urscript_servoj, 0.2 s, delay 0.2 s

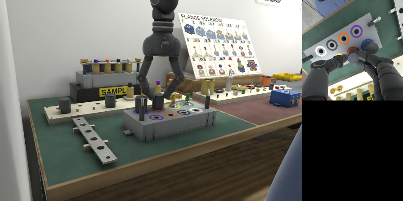R joints 119 19 -110 122 -67 17 133, 592 20 104, 0 0 -100, 52 85 0, 25, tips 0 -24 176, 15 24 178, -15 23 178. Torso joints 604. Base. Camera 55 386 268, 81 -51 -28, -52 -85 4
servoj([2.0719, 0.3290, -1.9256, 2.1285, -1.1707, 0.2998, 2.3212])
rq_move(213)
set_thumb([0.000, -0.024, 0.176])
set_index([0.015, 0.024, 0.178])
set_middle([-0.015, 0.023, 0.178])
set_torso([0.604])
set_base([0.000, 0.000, 0.0000])

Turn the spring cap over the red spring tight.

servoj([2.0419, 0.3355, -1.8885, 2.1256, -1.2101, 0.2930, 2.8569])
rq_move(238)
set_thumb([0.000, -0.012, 0.172])
set_index([0.015, 0.013, 0.175])
set_middle([-0.015, 0.012, 0.175])
set_base([0.000, 0.000, -0.0001])
